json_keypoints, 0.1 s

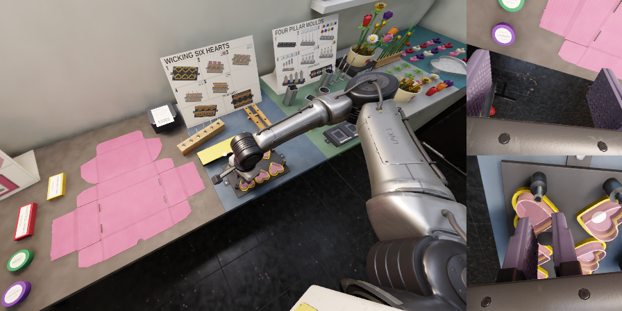R 399 -227 848, 1 0 -100, 100 10 1, 17. L 620 407 1042, 0 0 -100, 0 -100 0, 94. Camera 215 -42 1404, 42 -32 -85, -61 -79 0
{"right": {"points": [397.7, -227.3, 968.2, 380.5, -229.1, 848.0, 417.5, -225.5, 848.4]}, "left": {"points": [619.9, 406.9, 1162.2, 619.9, 349.7, 1042.3, 619.8, 463.7, 1042.2]}}

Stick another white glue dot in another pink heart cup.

{"right": {"points": [389.0, -229.4, 951.2, 370.9, -231.0, 831.2, 406.6, -227.8, 831.2]}, "left": {"points": [620.1, 407.2, 1163.1, 620.1, 350.2, 1043.1, 620.0, 464.2, 1043.1]}}
